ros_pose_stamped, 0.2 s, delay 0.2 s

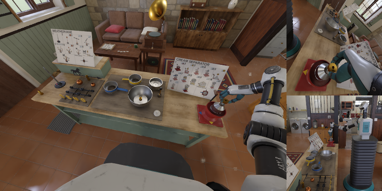R 518 -457 216, 0 0 -100, 35 94 0, 25, tips 15 26 124, 24 67 125, 7 66 125, -10 43 56, -22 42 51. Base. Camera 73 7 733, 61 11 -79, 17 -99 -1
pose: {position: {x: 0.5181, y: -0.4569, z: 0.2158}, orientation: {x: 0.175, y: 0.984, z: -0.001, w: 0.003}}
gripper: {position: 0.0252}
thumb: {thumb_x: 0.0152, thumb_y: 0.0261, thumb_z: 0.1242}
index: {index_x: 0.0240, index_y: 0.0668, index_z: 0.1253}
middle: {middle_x: 0.0066, middle_y: 0.0656, middle_z: 0.1250}
ring: {ring_x: -0.0100, ring_y: 0.0431, ring_z: 0.0558}
little: {little_x: -0.0219, little_y: 0.0419, little_z: 0.0511}
base: {forward: 0.0000, left: 0.0000, turn_left: 0.000}

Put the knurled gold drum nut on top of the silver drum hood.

pose: {position: {x: 0.5192, y: -0.4558, z: 0.2051}, orientation: {x: 0.175, y: 0.984, z: -0.001, w: 0.003}}
gripper: {position: 0.0101}
thumb: {thumb_x: 0.0172, thumb_y: 0.0421, thumb_z: 0.1202}
index: {index_x: 0.0227, index_y: 0.0580, index_z: 0.1231}
middle: {middle_x: 0.0063, middle_y: 0.0578, middle_z: 0.1220}
ring: {ring_x: -0.0102, ring_y: 0.0434, ring_z: 0.0556}
little: {little_x: -0.0215, little_y: 0.0419, little_z: 0.0511}
base: {forward: -0.0001, left: 0.0000, turn_left: 0.000}
